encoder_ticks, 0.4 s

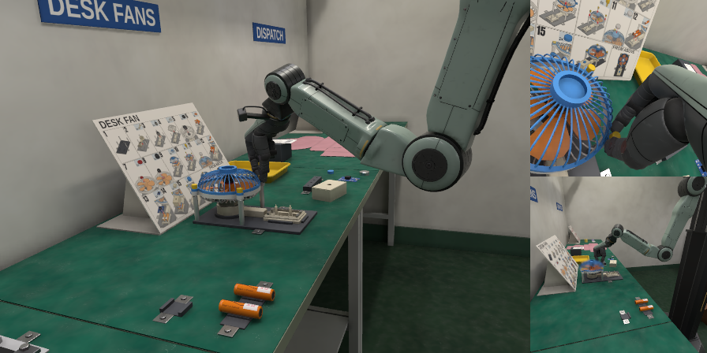R joints 13 9 111 -20 -85 27, 590 -180 899, 3 -4 -100, 70 -71 5, 2, tips 19 41 148, 22 69 150, 8 54 75, -13 52 67. Torso joints 664. Base. Camera 180 750 1156, 38 -89 -25, -92 -38 -6
2201,2150,3315,1817,1075,2356,2,19,41,148,22,69,150,8,54,75,-13,52,67,664,0,0,2048

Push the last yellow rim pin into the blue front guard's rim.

2201,2150,3313,1817,1077,2356,16,20,31,148,20,82,149,8,53,80,-13,49,74,664,0,0,2048
